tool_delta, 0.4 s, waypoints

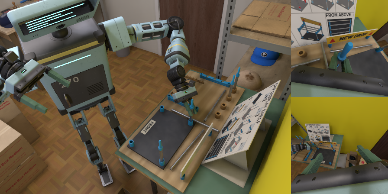R -321 427 468, 78 57 -27, -30 -5 -95, 110. L 149 816 693, 32 66 -68, -91 0 -42, 13. Base. Camera 937, -7 70 71, 99 10 0

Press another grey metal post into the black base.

R500500500 L500500500500500500519
